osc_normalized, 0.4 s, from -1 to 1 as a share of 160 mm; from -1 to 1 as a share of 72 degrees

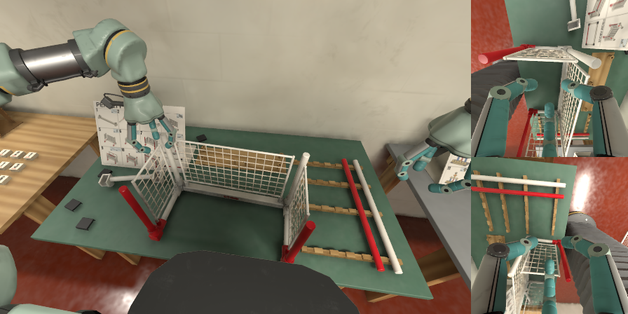R 405 -330 400, -1 0 -100, -90 43 1, 44, tips 0 -30 146, 26 15 146, -26 15 147. L 474 283 353, -1 -1 -100, 88 47 -1, 46, tips 0 31 147, 27 -15 147, -27 -16 147. Base. Head 8 46. Camera 105 11 715, 68 10 -72, 14 -99 0

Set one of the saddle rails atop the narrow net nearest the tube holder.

[0.000, 0.002, 0.001, 0.000, 0.000, 0.000, 0.39, 0.000, 0.000, 0.000, 0.000, 0.000, 0.000, 0.000, 0.000, 0.000, 0.193, 0.622, -0.171, -0.002, 0.003, -0.058, 0.36, 0.000, 0.000, 0.000, 0.000, 0.000, 0.000, 0.000, 0.000, 0.000, 0.000, 0.000, 0.000, 0.000, 0.000]
